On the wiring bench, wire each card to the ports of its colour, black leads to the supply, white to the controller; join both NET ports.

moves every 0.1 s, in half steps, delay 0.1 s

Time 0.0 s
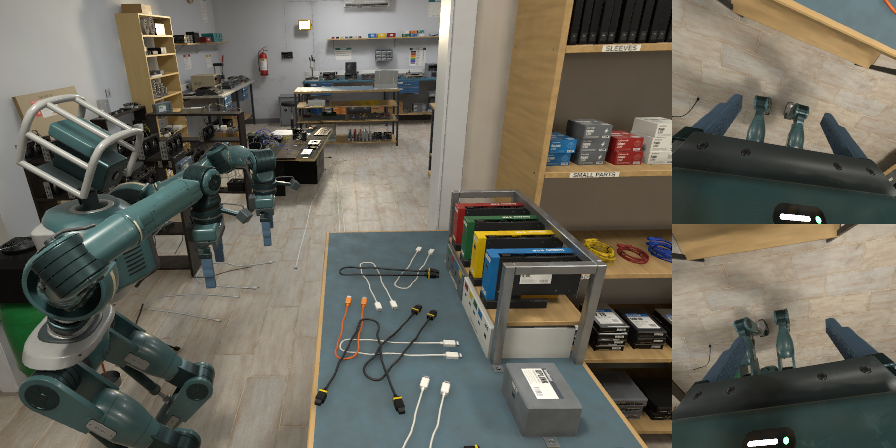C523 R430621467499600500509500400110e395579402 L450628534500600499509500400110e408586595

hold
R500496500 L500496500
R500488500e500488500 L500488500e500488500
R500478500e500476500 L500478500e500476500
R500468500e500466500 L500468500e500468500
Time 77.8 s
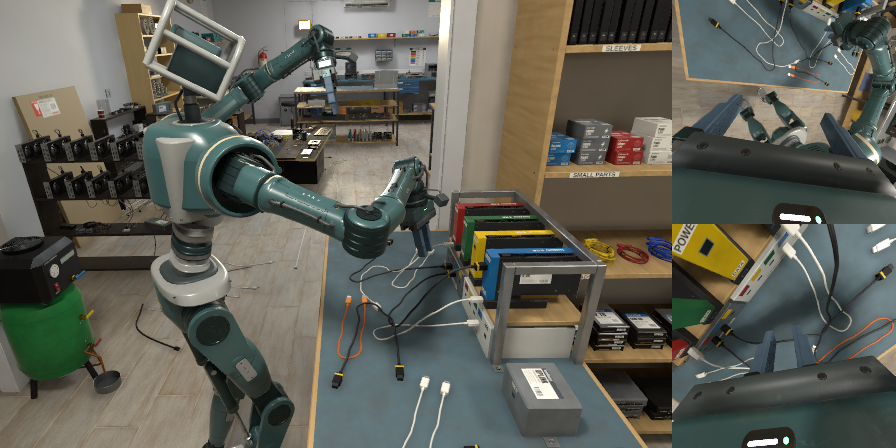C523 R553629497521597485439501421025e512583437 L499547584516589458490459409110e428536629

R455492389497548500500
R456492392494548498500
R454496390491548495500
R456512394488546495500
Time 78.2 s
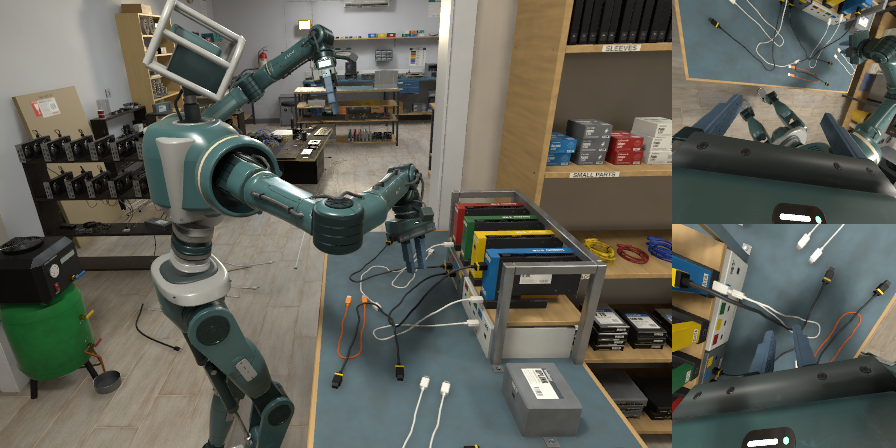C523 R543627473514596477414500448025e498572420 L499547584516589458490459409110e428536629

R458534401485544496500
R467566422483542496500
R475594442481540497500
R484610463483536499500
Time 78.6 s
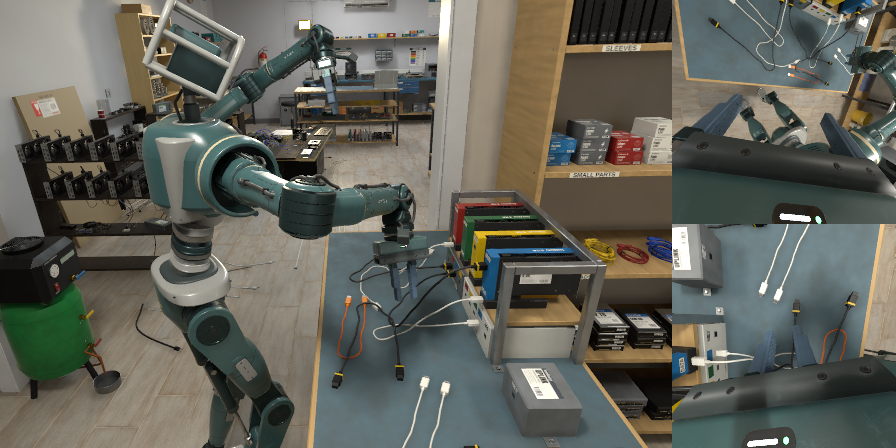C523 R534634451508592462402500480025e488562413 L498547584516589458490459409110e428536629

R488612474483532499500
R491594482487524500500
R493568486493514499500
R495538493497506500500
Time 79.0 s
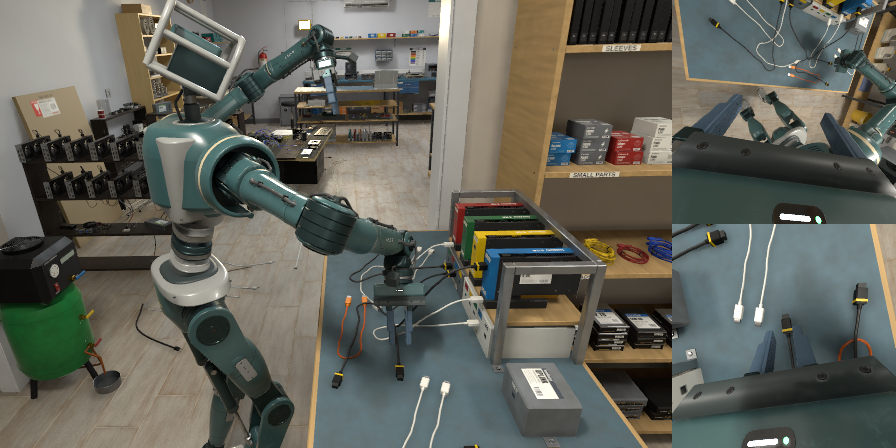C523 R531658445498587450400500504025e495572418 L499547584516590458490459409110e428536629

R498516499
hold
R500502500
R500500500
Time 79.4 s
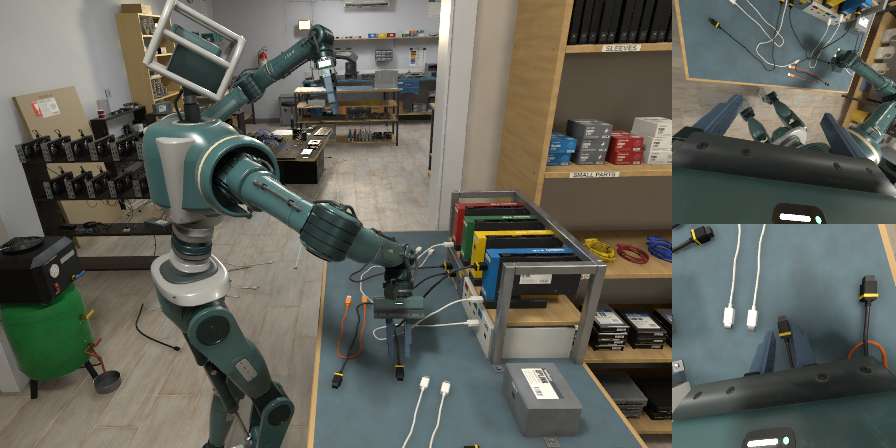C523 R531663443497586449400500507025e497575419 L499547584516589458490459409110e428536629

hold
hold
R502510494506500500500
R502520488513498500500
R502530488516498500500
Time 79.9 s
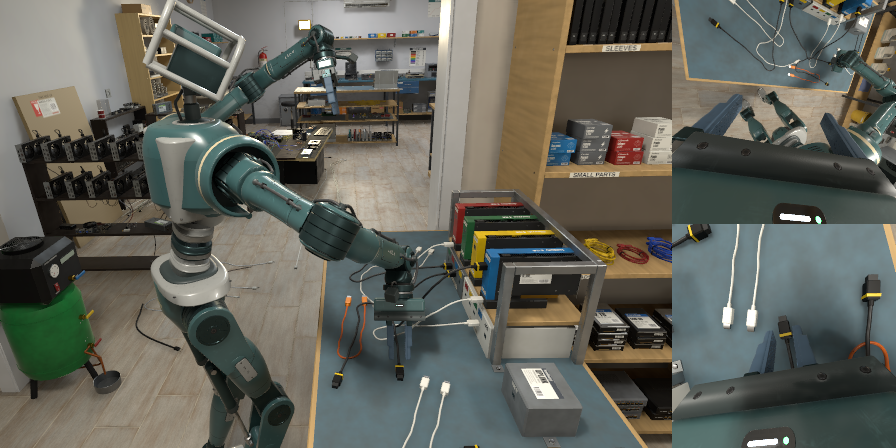C523 R531665443497588452400500507025e496575419 L499547584516589458490459409110e428536629

R502536494514498499500
R501528498508500499500
R500514500504500501500
R500506500
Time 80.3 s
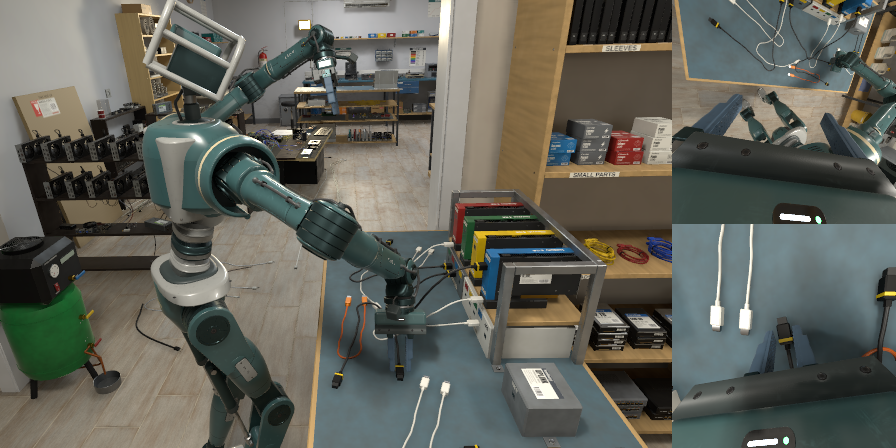C523 R531671441497591460400500506025e495574418 L499547584516589458490459409110e428536629

hold
hold
R500500500500500500475
hold
hold
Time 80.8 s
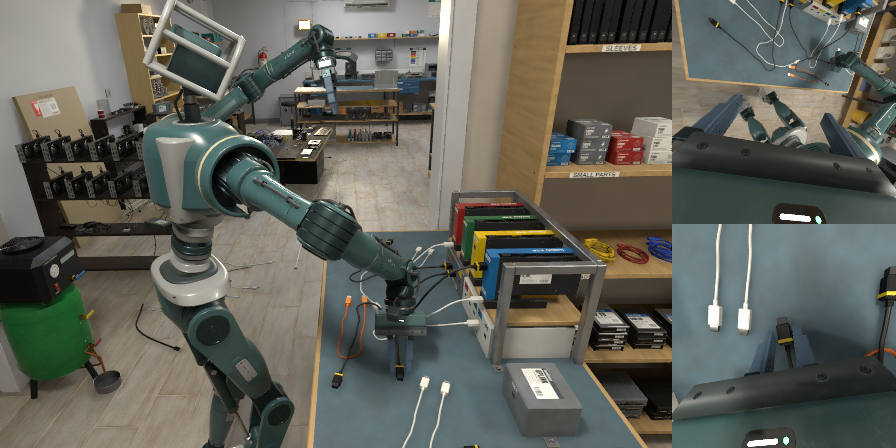C523 R531671441497592460400499506023e495574418 L499547584516589458490459409110e428536629

hold
hold
hold
R498486499
R495468490497500500500
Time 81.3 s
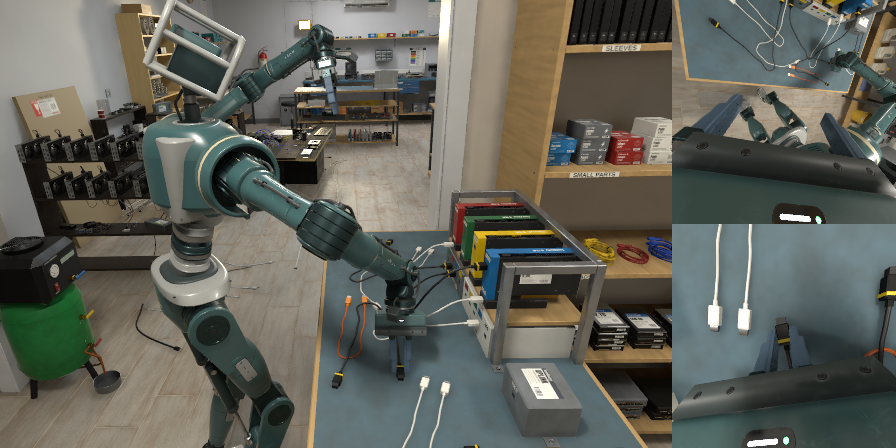C523 R531671441497592460400499506017e495574418 L499547584516589458490459409110e428536629

R486442464494504500500
R475432437490508499500
R466480419487508500500
R465536418489508501500
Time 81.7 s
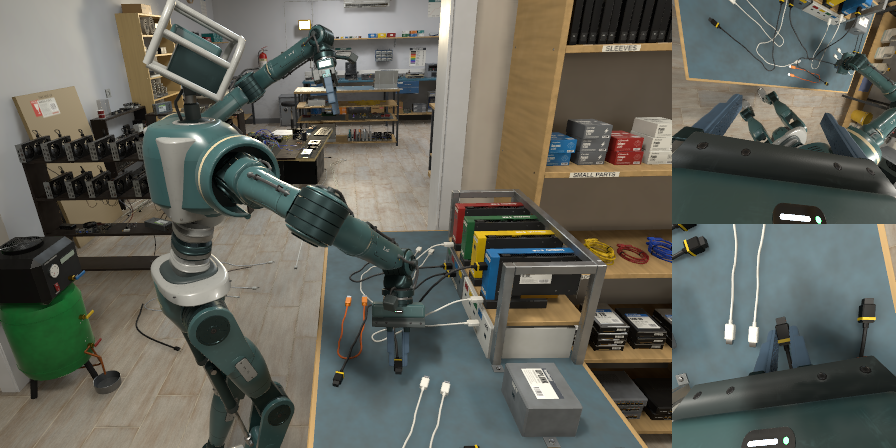C523 R528660434496590456400500509017e490564414 L499547584516589458490459409110e428536629

R480556443492506501500
R491550477
R496532492497502500500
R498514499
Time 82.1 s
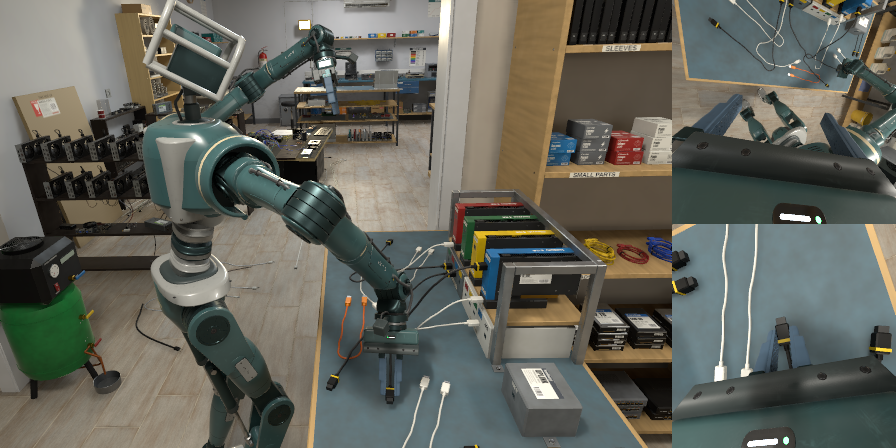C523 R523670421494587451401500513017e491565415 L499547584516590458490459409110e428536629

R500506500
hold
hold
R500500500500500500517
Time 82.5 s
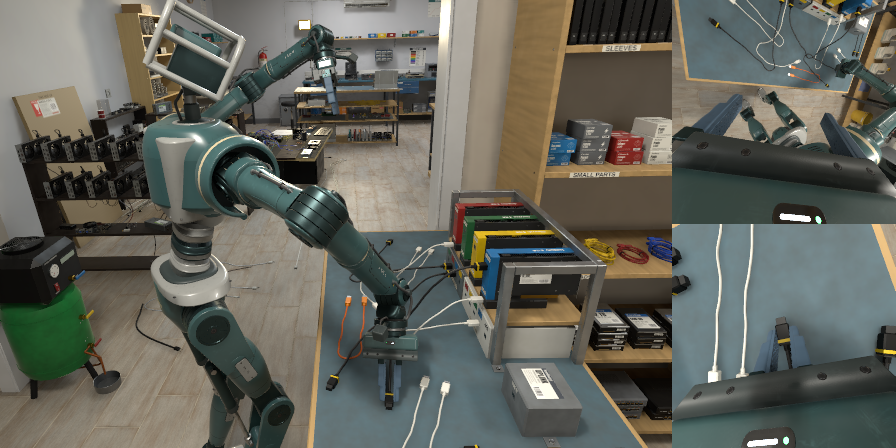C523 R523672421493587450401500514017e491566415 L499547584516589458490459409110e428536629

hold
hold
hold
hold
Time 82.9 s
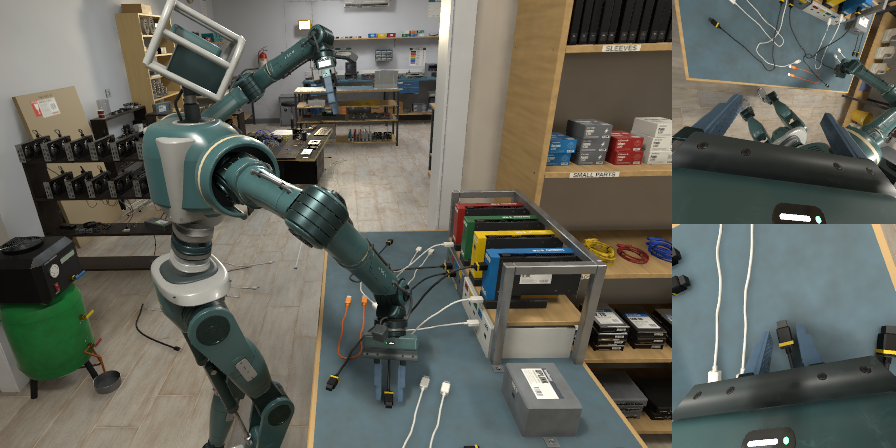C523 R523672421493587450401500514034e491566415 L499547584516589458490459409110e428536629

hold
R500484503
R500464506501498498500
R501428511506496500500e469454484
R500396516511492499490e447432479
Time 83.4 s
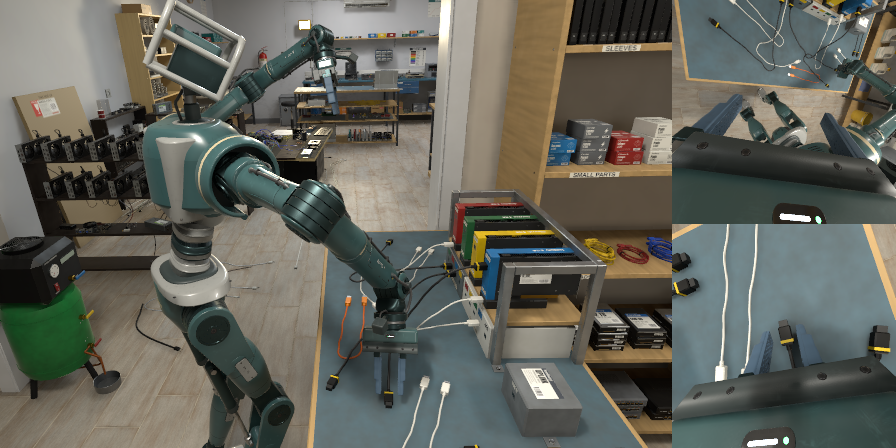C523 R523666422494587451401500513034e490564414 L499547584516590458490459409110e428536629

R500382516514490499500e432420479
R500380518516488500500e431430486
R500384534517486501500
R500396552518484500500
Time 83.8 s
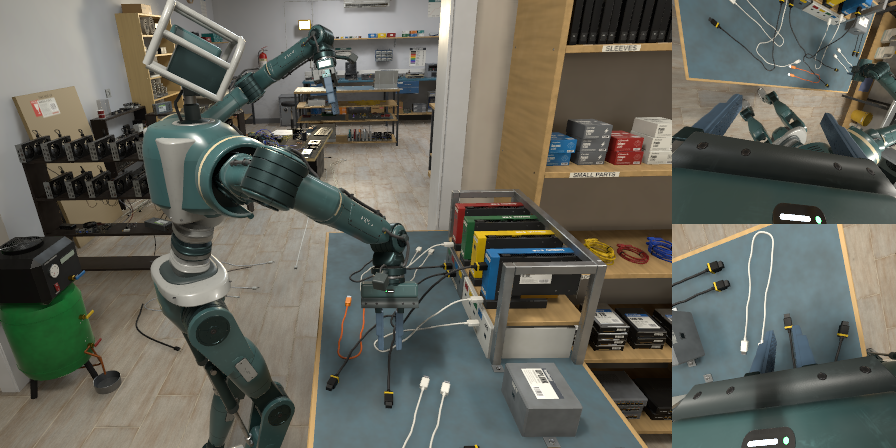C523 R523640426498592461400500505024e476548410 L499547584516589458490459409110e428536629

R499424581516482500500
R499454609514482502500
R500480623510482503500
R502496625506482502500
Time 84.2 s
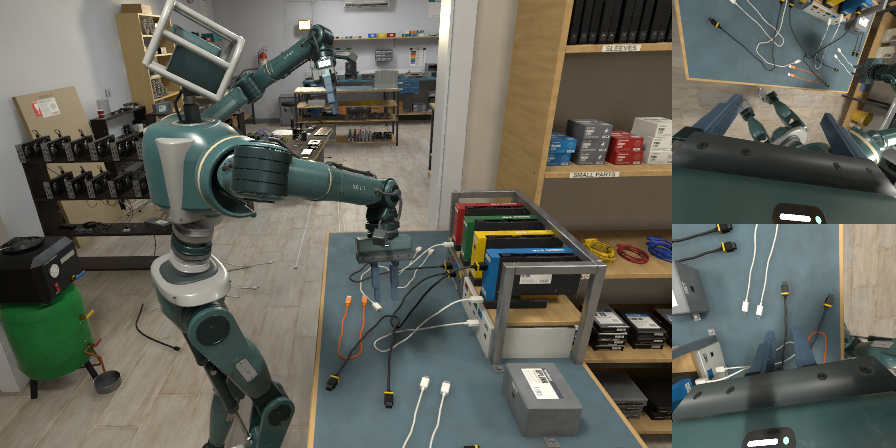C523 R523625446503596472400500491024e472545409 L498547584516590458490459409110e428536629

R499502625502482501500
R497502624500484500500
R500502623496484499500
R501504619491484498500e605632602
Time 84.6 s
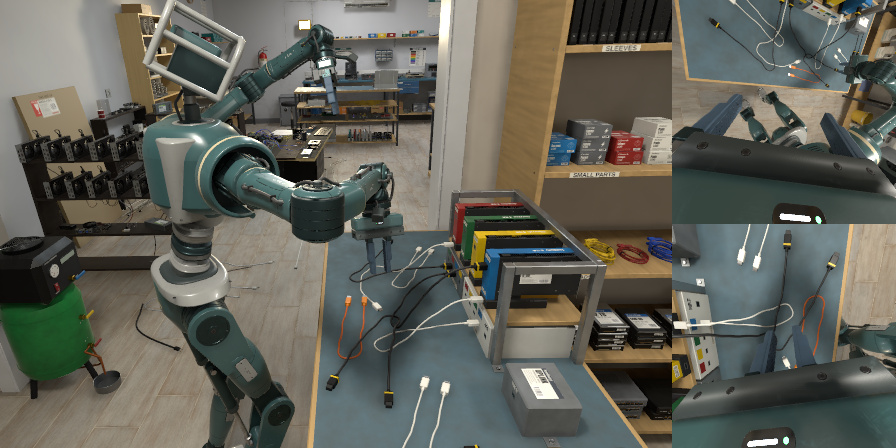C523 R523625470505596474402500479024e492565415 L499547584516590458490460409110e428536629

R500518605488486498500e587580605
R498530592488486498500e571528599
R498550580488486495500e556512589
R501578564487486494500e539522581
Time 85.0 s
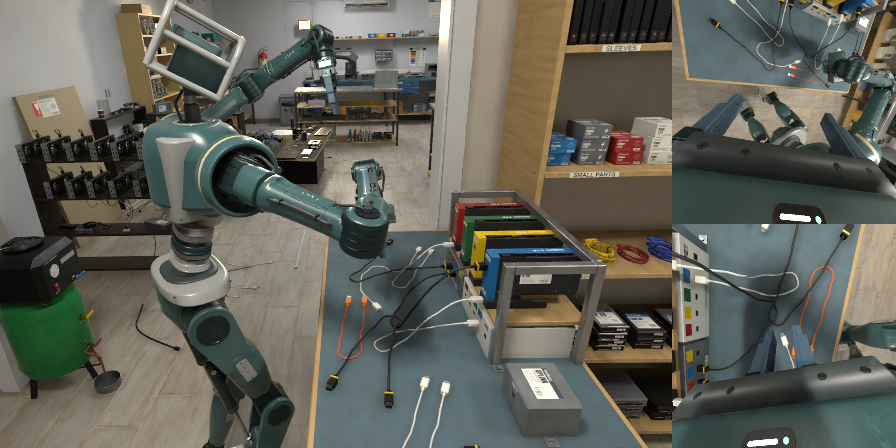C523 R523630496511593466406499467024e512584438 L499547584516590458490460409110e428536629

R501602548485486496500e523542572
R500614537487488494500e511550562
R499606526490490494500e501550551
R499584517493492496500
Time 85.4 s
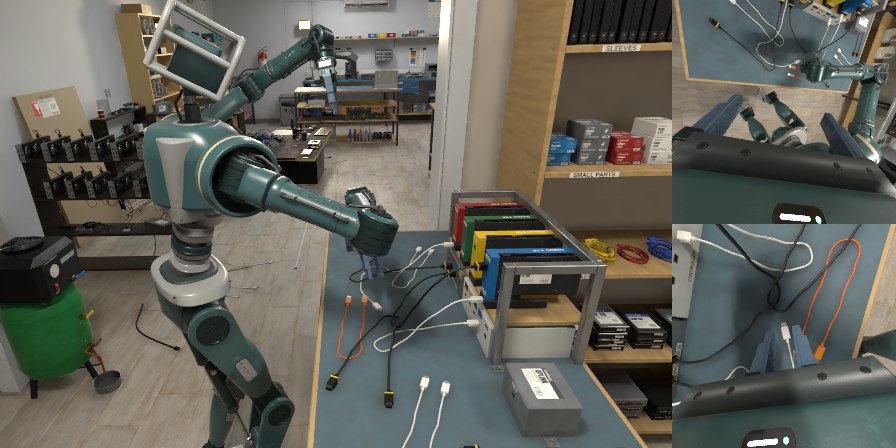C523 R523649506518589458409499459024e518591454 L499547584516590458490460409110e428536629

R499556510496496499500
R499528504
R499510502
hold
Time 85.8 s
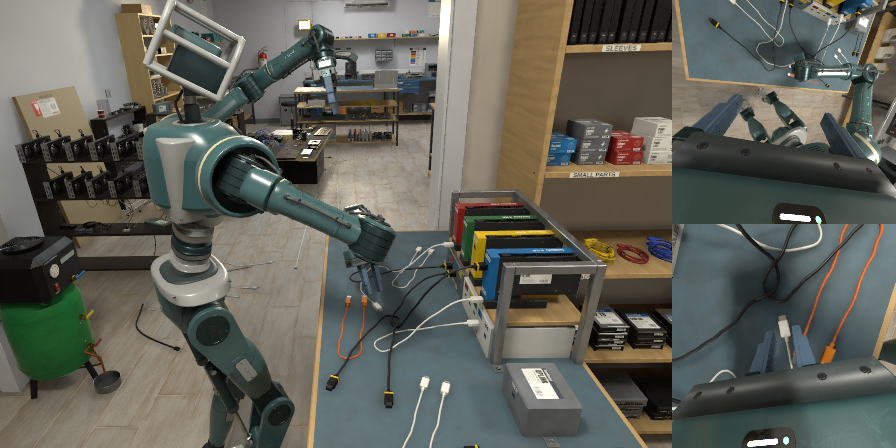C523 R523663508521587455410499456024e517598460 L499547584516590458490459409110e428536629

hold
R500500500
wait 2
R505510494
R508522488
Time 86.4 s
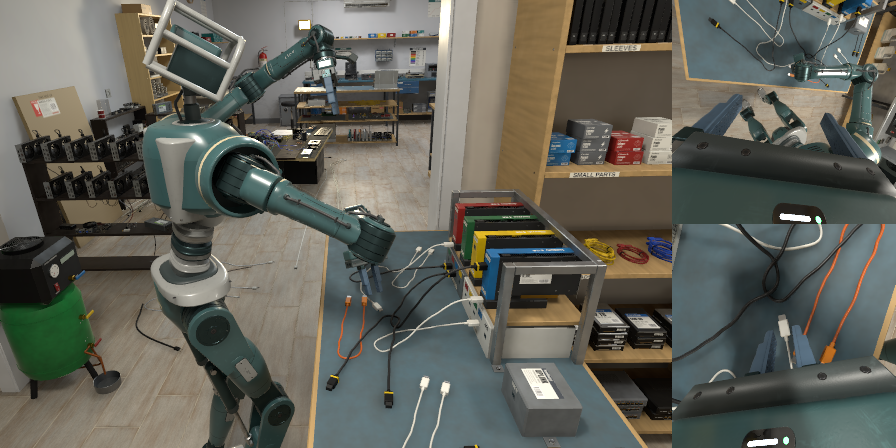C523 R523663508521587455410499456024e517598460 L499547584516589458490459409110e428536629

R508534488
R505538494501500498500
R501528498
R500516500
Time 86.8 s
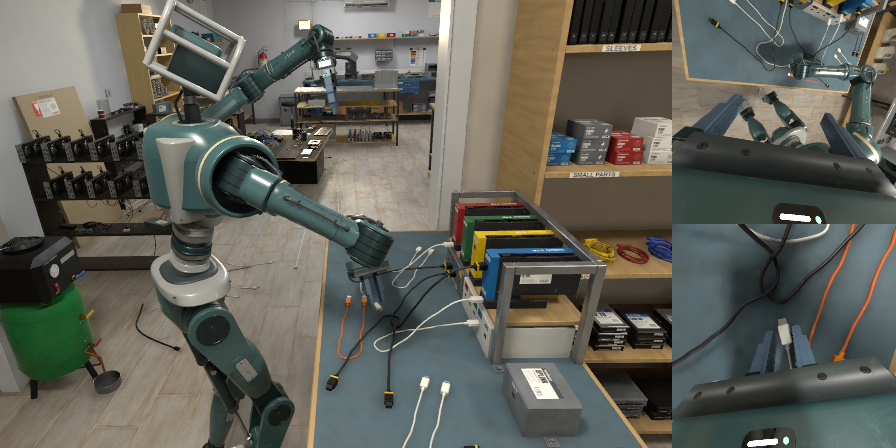C523 R524670506522587455410499456024e516600459 L499547584516589458490459409110e428536629

hold
hold
R500500500500500500476
hold
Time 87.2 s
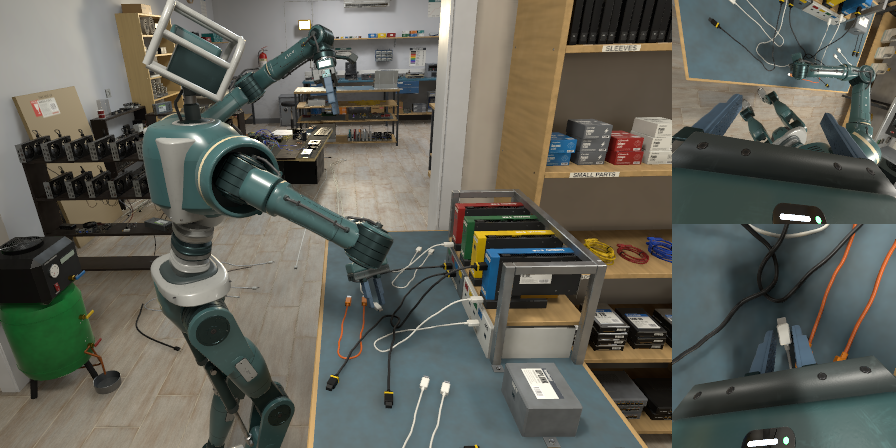C523 R524672506522587455410500456024e516601459 L499547584516589458490459409110e428536629

hold
hold
hold
hold
R500486500
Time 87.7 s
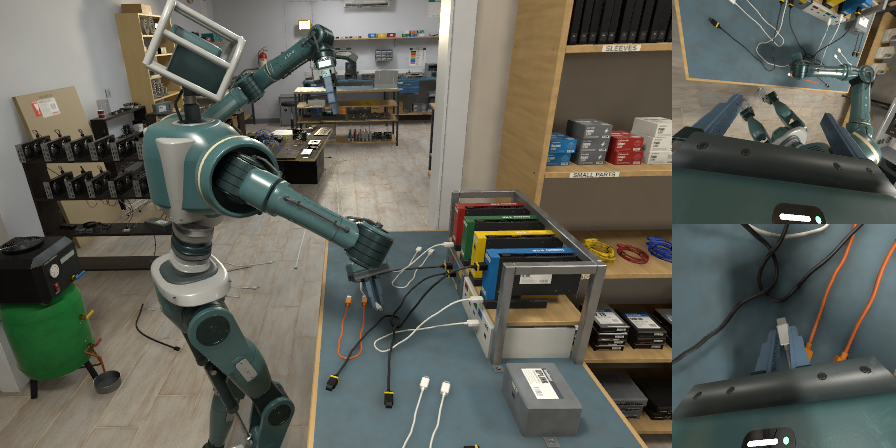C523 R524672506522587455410500456015e516601459 L499547584516589458490459409110e428536629

R500466500502498501500
R500434500510492506500e507460470
R500404500519484511500
R501394498525476516500
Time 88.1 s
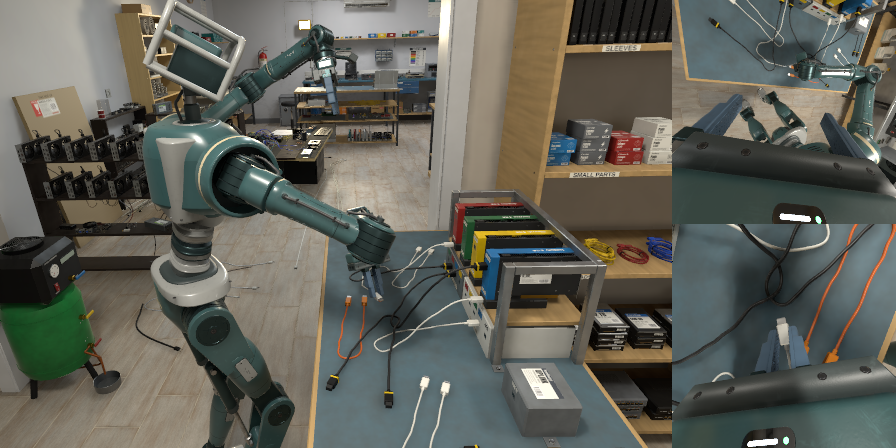C523 R524661506521590461413499452015e517597456 L499547584516589458490459409110e428536629

R501394498529474519500
R497394500527472520500
R494400500524468521500
R498430499520466520500
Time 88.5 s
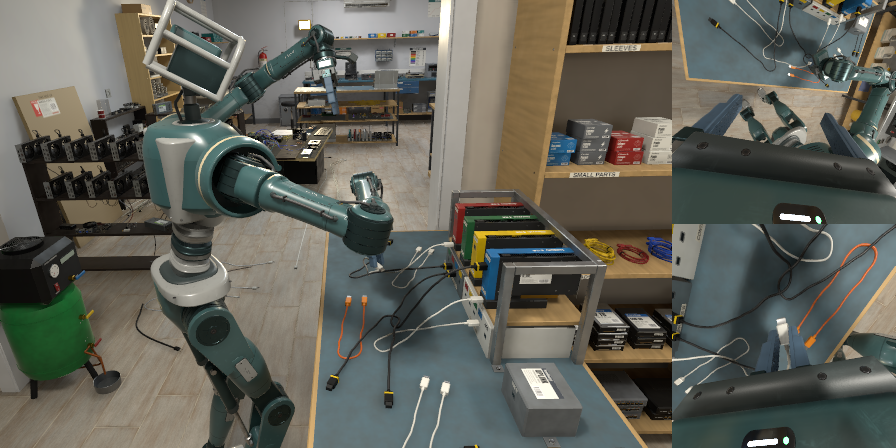C523 R524637506513598485425500434015e514584441 L499547584516589458490459409110e428536629

R514462496517466517500
R555486497509464511500
R596498498503462505500
R613504499498462496500e516500524
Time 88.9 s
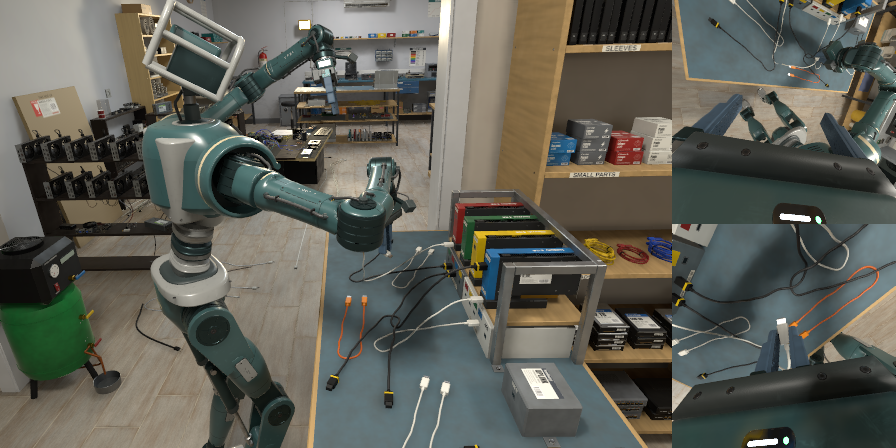C523 R532629506504600497445500416015e510578434 L498547584516589458490459409110e428536629

R615506498493464486500e519498530
R612514498489464475500
R606530498490466468500
R588558501490468465500
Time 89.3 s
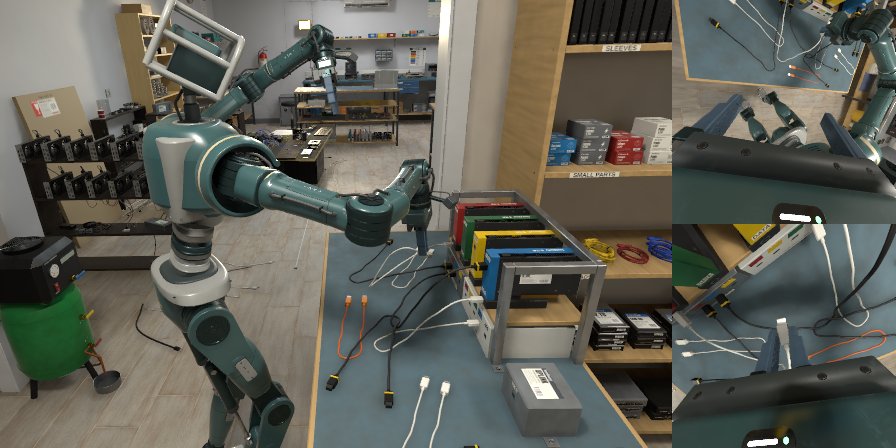C523 R557632506516599495470500404015e514579440 L499547584516590458490459409110e428536629

R570582501491468464500
R547596500493472462500
R530600502496476465500
R519586503499482476500
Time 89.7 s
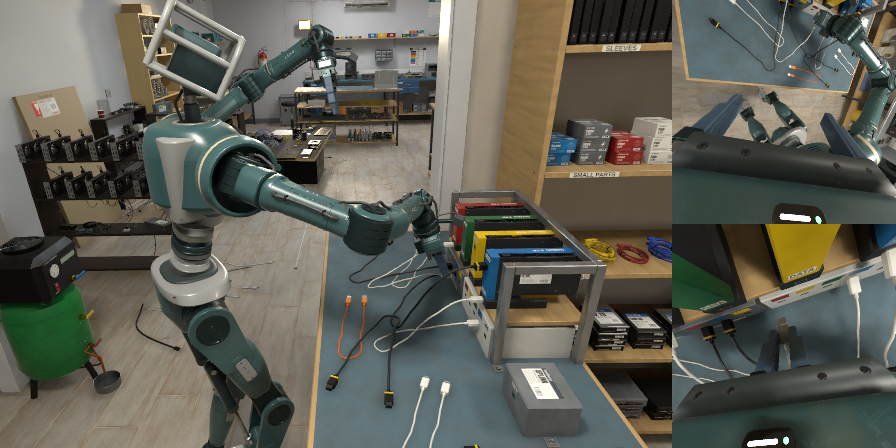C523 R571650506542591496492500400015e514584442 L499547584516590458490459409110e428536629

R512562502500490487500
R504536501
R502516501
hold
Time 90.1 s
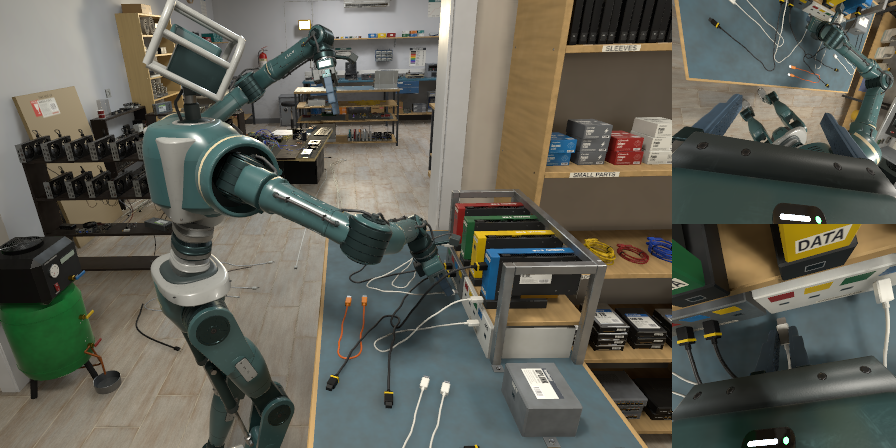C523 R573662506550587499498500400015e513590443 L499547584516589458490459409110e428536629

R499502502
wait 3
R501500498
R505500497502500501500
R507500495500500503500
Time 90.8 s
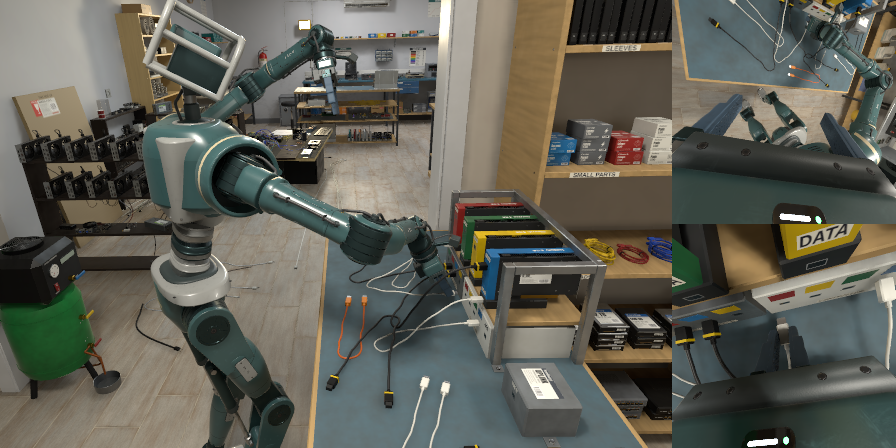C523 R573662506550587499499500400015e513590443 L499547584516589458490459409110e428536629

R507500495
R507500495500500503500
R507500495
R507500495500500503500
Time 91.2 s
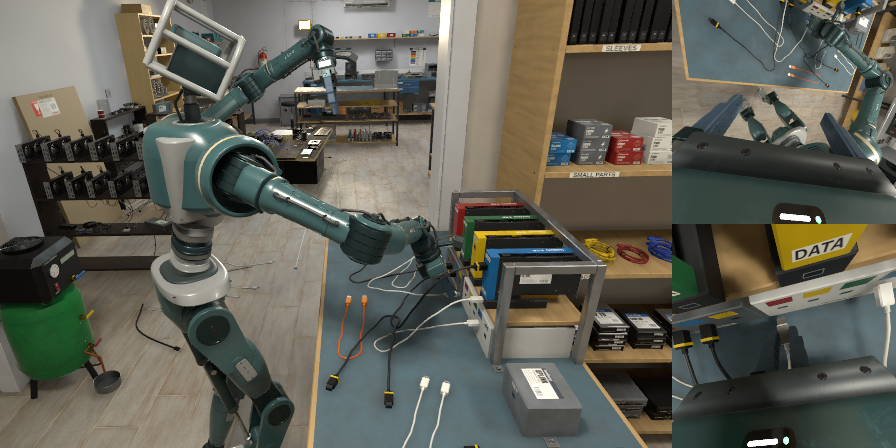C523 R575662505548588500499500400015e513590443 L499547584516589458490459409110e428536629

R507500495
R508500496
R510500498e505492504
R508500499
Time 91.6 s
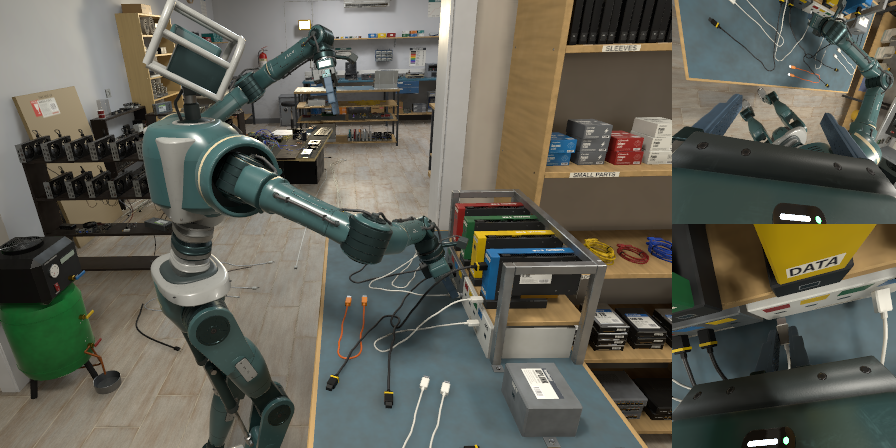C523 R576662504547588500499501400015e513590443 L499547584516589458490459409110e428536629

R510500501
R511500499
R511498499
R514500499500500500500
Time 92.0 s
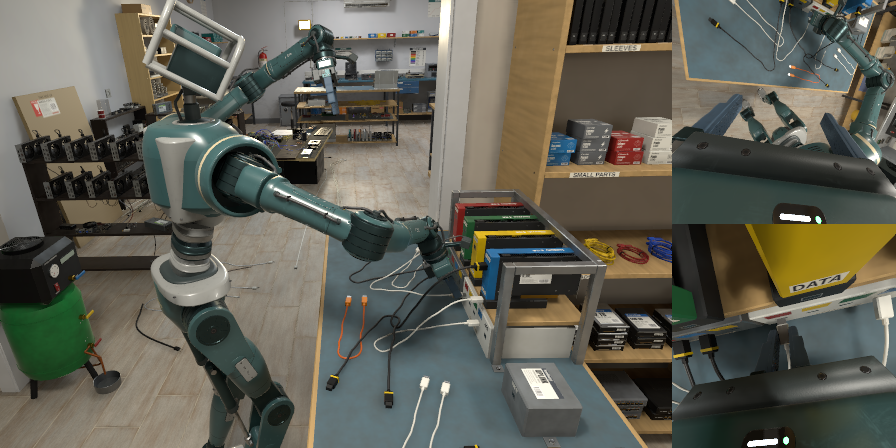C523 R578662504547588500499500400015e514589444 L499547584516589458490459409110e428536629

R516500500
R517500499
R520500498
R518500500
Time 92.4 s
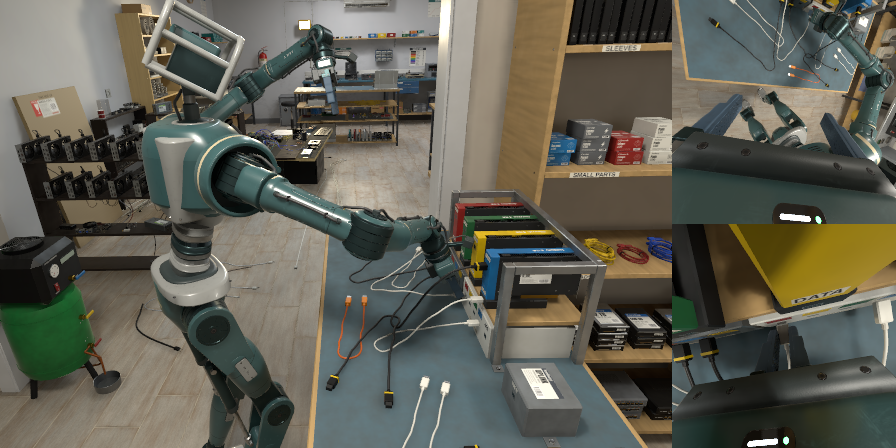C523 R580662504546589500499500400015e515589445 L498547584516589458490459409110e428536629

hold
hold
hold
R506500500
R500500500
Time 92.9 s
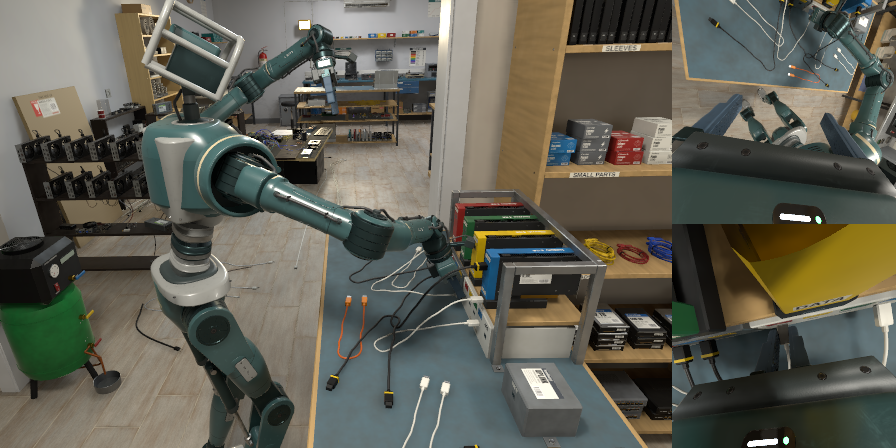C523 R580662504545589500499500400015e515589446 L498547584516589458490459409110e428536629

R497500500
hold
hold
R499500502500500500510
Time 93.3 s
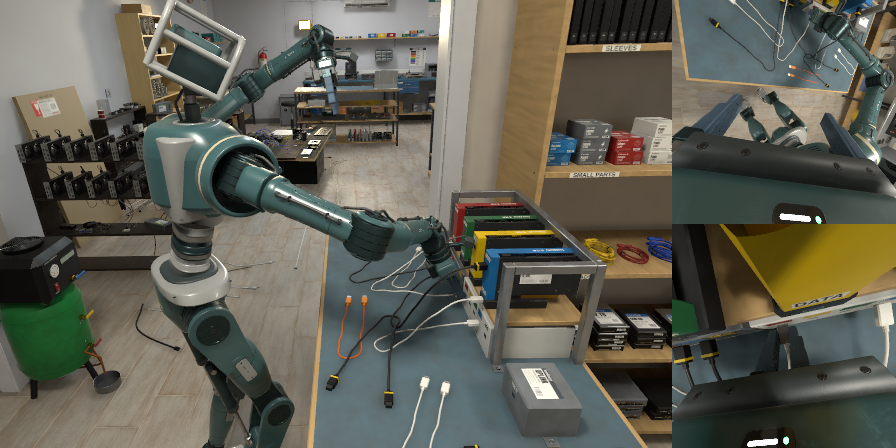C523 R580662504547588500499500400015e515589445 L499547584516589458490459409110e428536629

hold
hold
hold
hold
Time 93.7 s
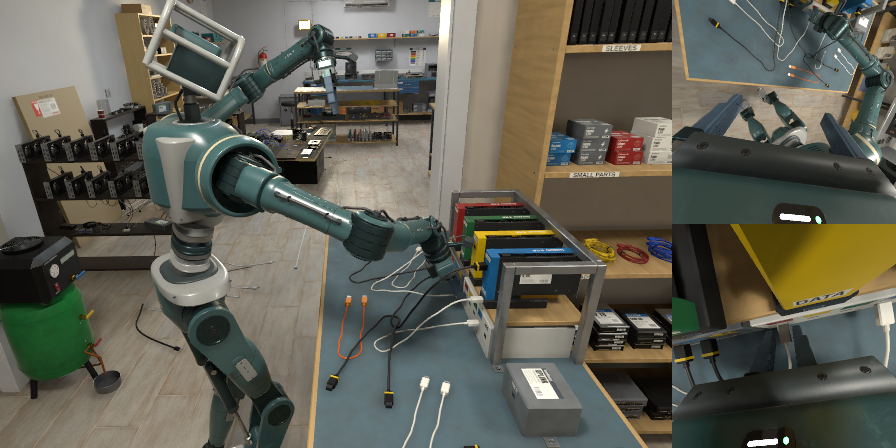C523 R580662504547588500499501400025e515589445 L499547584516589458490459409110e428536629

hold
R497486497
R493464496500502500500
R481428497500512500500
R470400495500522500500
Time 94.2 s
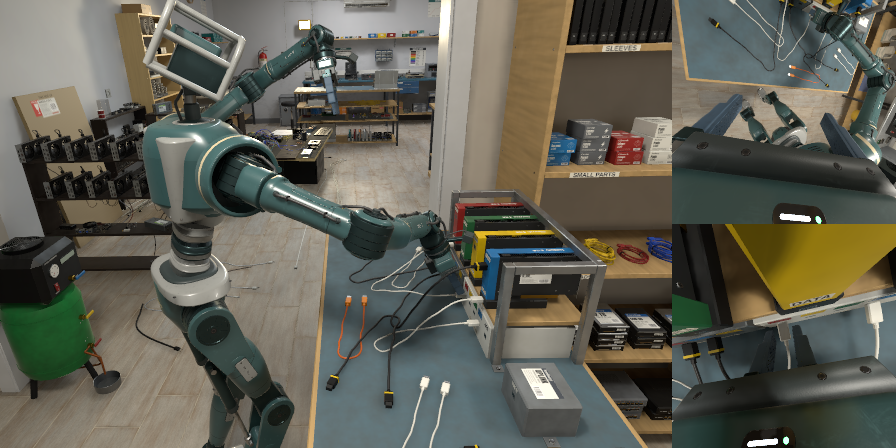C523 R579657503547588499497500400025e514588443 L499547584516590458490459409110e428536629

R460392479499530502500
R451402459499536502500
R442428435500540500500
R438454416499544502500
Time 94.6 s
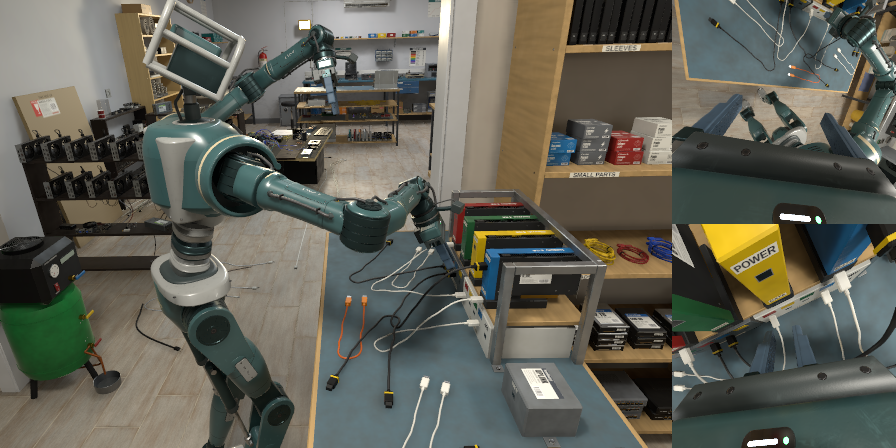C523 R569634497545588488473500404025e512581438 L499547584516589458490459409110e428536629

R438474403497546500500
R438486397497548500500
R438492397500548500500
R436492399500548500500
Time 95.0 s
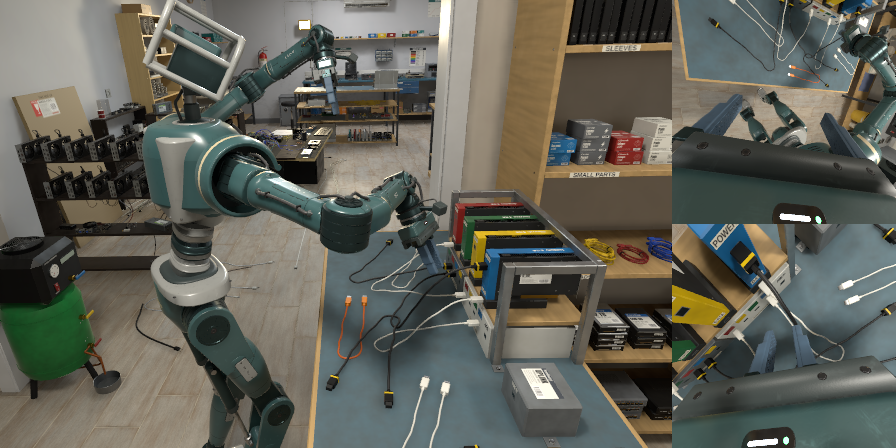C523 R557629479539588474446499416025e503574425 L499547584516589458490459409110e428536629

R436492399499550502500
R438490400499550502500
R437492402500548500500e433468459
R438496403500548500500
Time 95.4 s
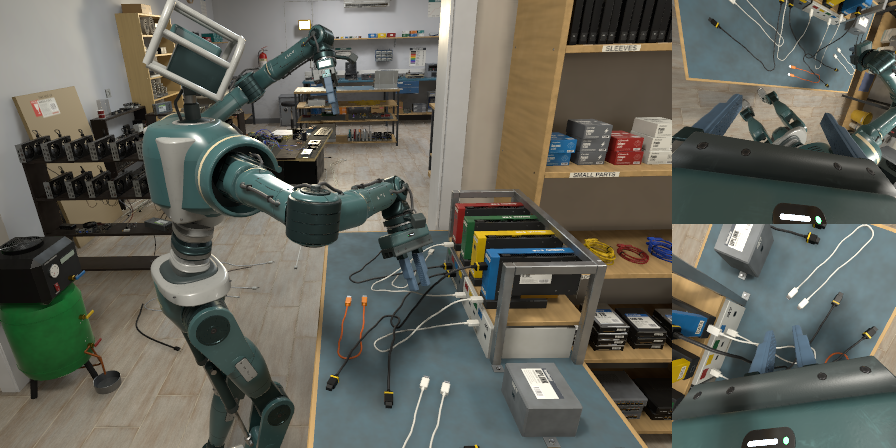C523 R541627453525588459416499445025e490566414 L499547584516589458490459409110e428536629

R438514403500548500500
R443536410499546502500
R455566430500542500500
R467594449500540500500
